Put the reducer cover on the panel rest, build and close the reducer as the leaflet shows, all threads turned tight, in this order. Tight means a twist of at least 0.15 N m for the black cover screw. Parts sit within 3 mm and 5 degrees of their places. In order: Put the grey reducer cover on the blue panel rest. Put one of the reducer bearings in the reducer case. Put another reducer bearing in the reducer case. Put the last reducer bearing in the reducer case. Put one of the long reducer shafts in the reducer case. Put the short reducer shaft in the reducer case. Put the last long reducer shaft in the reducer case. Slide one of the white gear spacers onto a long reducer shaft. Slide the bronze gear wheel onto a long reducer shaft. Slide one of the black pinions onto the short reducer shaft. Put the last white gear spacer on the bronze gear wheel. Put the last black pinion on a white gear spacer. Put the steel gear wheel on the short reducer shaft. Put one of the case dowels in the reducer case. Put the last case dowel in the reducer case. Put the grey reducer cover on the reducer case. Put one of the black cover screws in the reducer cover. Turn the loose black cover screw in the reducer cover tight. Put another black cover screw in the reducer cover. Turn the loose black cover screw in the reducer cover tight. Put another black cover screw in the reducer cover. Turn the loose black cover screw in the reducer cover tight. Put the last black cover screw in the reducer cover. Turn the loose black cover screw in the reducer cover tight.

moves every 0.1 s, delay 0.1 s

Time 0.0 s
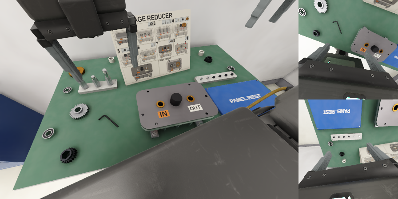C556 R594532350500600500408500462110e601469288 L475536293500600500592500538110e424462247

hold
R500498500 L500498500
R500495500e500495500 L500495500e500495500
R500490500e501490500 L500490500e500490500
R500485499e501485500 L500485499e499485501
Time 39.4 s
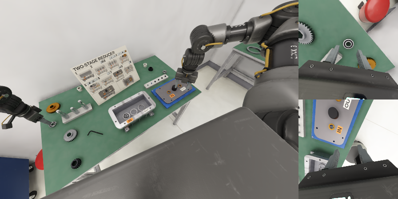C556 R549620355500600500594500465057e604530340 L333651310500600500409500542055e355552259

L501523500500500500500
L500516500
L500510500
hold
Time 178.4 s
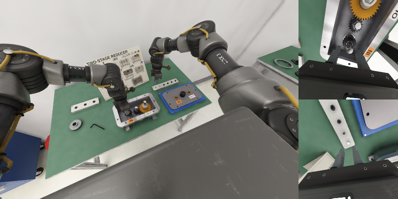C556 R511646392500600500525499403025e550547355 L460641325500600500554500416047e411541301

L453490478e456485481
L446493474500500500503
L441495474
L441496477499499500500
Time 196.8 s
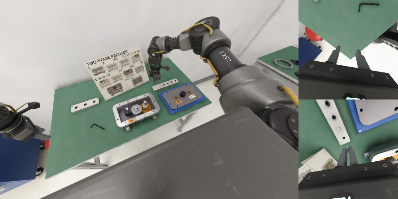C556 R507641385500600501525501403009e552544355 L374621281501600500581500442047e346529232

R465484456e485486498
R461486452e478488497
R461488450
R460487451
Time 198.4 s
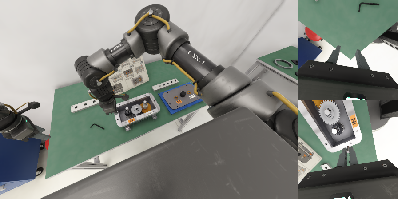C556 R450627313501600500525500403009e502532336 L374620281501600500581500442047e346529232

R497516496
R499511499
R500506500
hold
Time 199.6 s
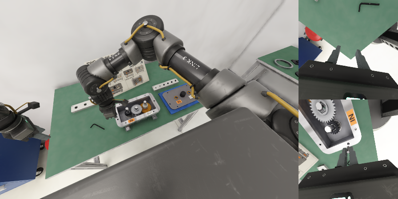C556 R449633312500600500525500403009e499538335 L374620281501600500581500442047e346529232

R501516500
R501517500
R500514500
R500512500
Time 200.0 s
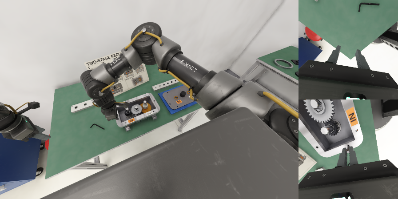C556 R449639312500600500525500403009e498543335 L374620281501600500581500442047e346529232

R500511500
R500508500
R500505501
hold
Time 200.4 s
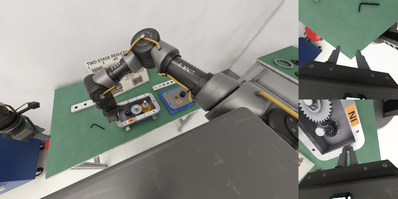C556 R449644312500600500526500403009e497546334 L374620281501600500581500442047e346529232

hold
hold
hold
R501500500500500500513
hold
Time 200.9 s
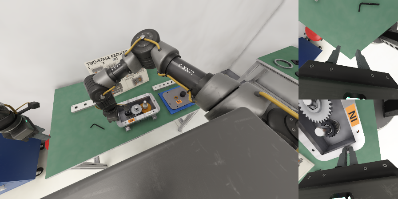C556 R449644312500600500526500403009e497547334 L374620281501600500581500442047e346529232

hold
hold
R500500500
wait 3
R500496500
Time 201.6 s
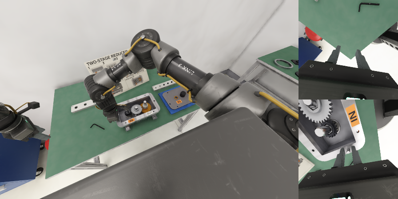C556 R449644312500600500525500403022e497547334 L374620281501600500581500442047e346529232

R500492500
R500485500
R501479500e502481500
R503474503
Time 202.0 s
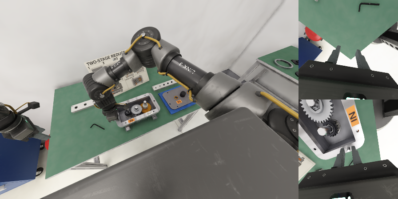C556 R449641312500600500525500403022e498544335 L374620281501600500581500442047e346529232

R507473508
R514476515
R521483524
R529493534
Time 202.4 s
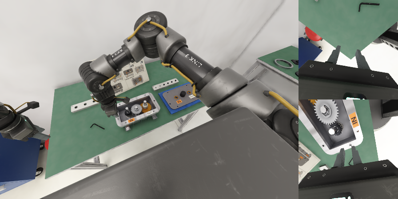C556 R451630315500600501526501403022e502535337 L374620282501600500581500442047e346529232

R536501541
R540507546e543500522
R543510549e545500520
R543511550
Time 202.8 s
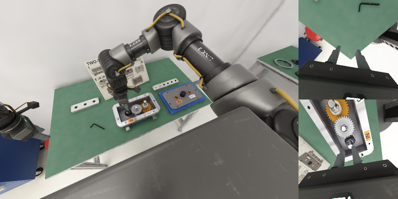C556 R465630331500600500526500403022e518534345 L374620281501600500581500442047e346529232

R544512550
R543512550
R543511550
R544511550e534503506
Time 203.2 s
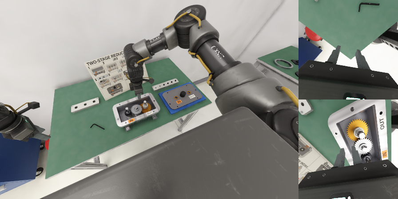C556 R482635351500600500526500403022e536536352 L374620281501600500581500442047e346529232

R544512550
R542511549
R543511549500501500503
R541511547
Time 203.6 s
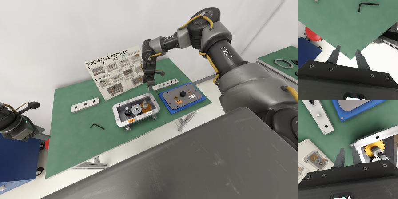C556 R500640372500600500526500403022e550538354 L374620281501600500581500442047e346529232

R538510544e517515502
R532508537
R526507530
R518505521e503511501
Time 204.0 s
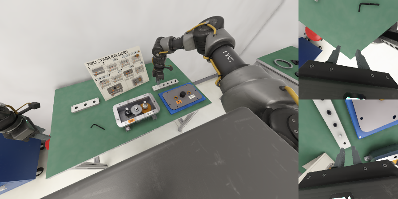C556 R516645390500600499525499403022e557545355 L374621281500600500581500442047e346529232

R510502513e502509499
R505501506e501505500 L500499500
Re500501500
hold
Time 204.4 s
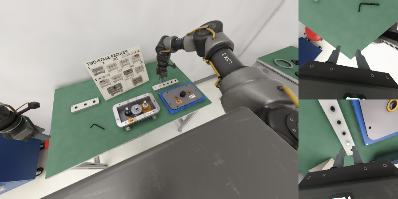C556 R521645396500600500525500403025e558547355 L374620281501600500581500442047e346529232

hold
hold
hold
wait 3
R500505499
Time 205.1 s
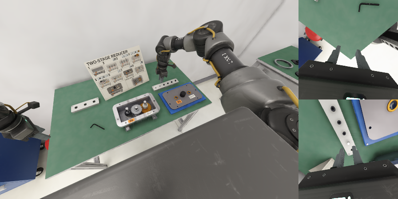C556 R521645396500600500525500403025e557547355 L374620282501600500581500442047e346529232

R500512499
R500521500
R500526500
R501527499
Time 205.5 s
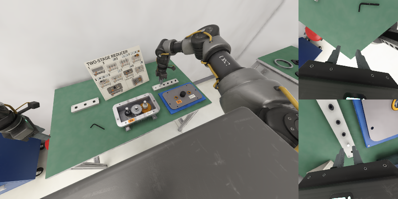C556 R521651396500600500525500403025e556550355 L374620282501600500581500442047e346529232

R501524500501499500500
R501517500
R500510500
R500504500
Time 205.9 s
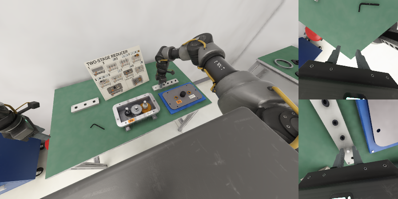C556 R521660396500600500526500403025e554557354 L374620282501600500581500442047e346529232

hold
R500500500
R500500500500500500475
hold
hold
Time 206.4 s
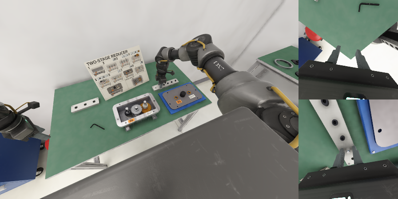C556 R521661396500600500526500403025e554558354 L374620282501600500581500442047e346529232

hold
hold
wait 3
R500496500
R500492500
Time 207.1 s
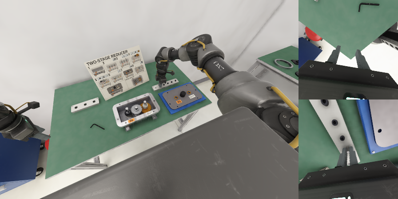C556 R521661396500600500526500403009e554558354 L374620282501600500581500442047e346529232

R500485500
R500479499
R499471497
R498468493
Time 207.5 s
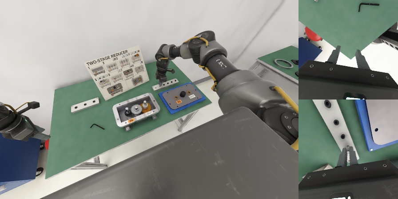C556 R521655396500600501526501403009e556554355 L374620282501600500581500442047e346529232

R495468486
R493471476e514476499
R490476464e513480498
R488482455e513483498
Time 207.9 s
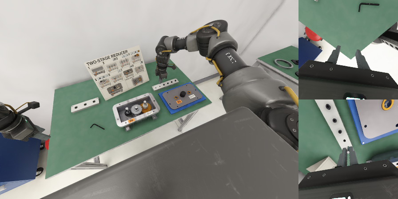C556 R519643390500600501526501403009e561545355 L374620282501600500581500442047e346529232

R485487446
R483488443
R483491442
R484492447
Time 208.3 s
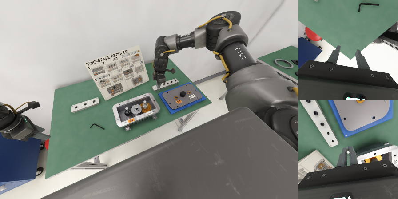C556 R514636370500600501526501403009e566540354 L374620282501600500581500442047e346529232

R487493454
R489494463
R493496475
R495498484
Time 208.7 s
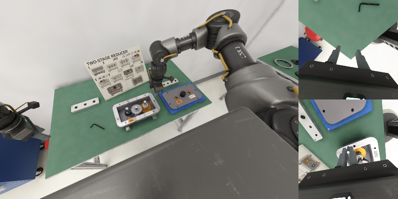C556 R508633351500600501526501403009e563539354 L374620282501600500581500442047e346529232

R498499492
R499500497
hold
hold
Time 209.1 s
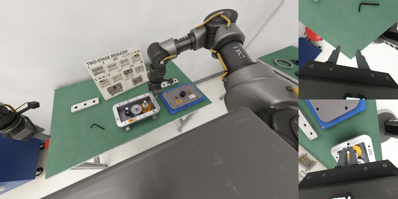C556 R507633346500600500526500403009e561538354 L374620282501600500581500442047e346529232

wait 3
R500504500
R500509500
R500514500
R500516500e497509501
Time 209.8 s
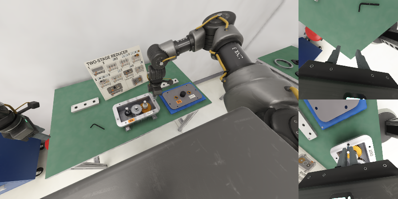C556 R507635347500600500526500403009e561540354 L374620282501600500581500442047e346529232

R500516500e497508501
R500514501
R500513500
R500511500
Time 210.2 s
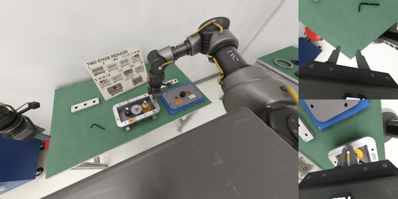C556 R507641347500600500526500403009e560544355 L374621282501600500581500442047e346529233

R500512501
R500506501499500500500
hold
hold
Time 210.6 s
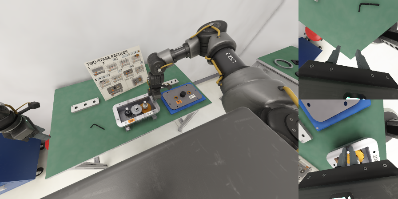C556 R507645346500600499526499403009e559547355 L374621282501600500581500442047e346529232

hold
hold
R500501500500500500513
hold
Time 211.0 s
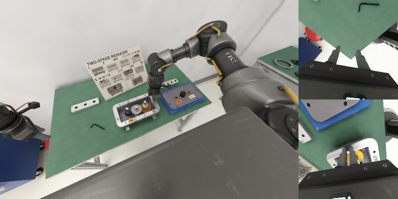C556 R507645347500600500526500403009e560547355 L374620282501600500581500442047e346529233

hold
hold
hold
R500499500
hold
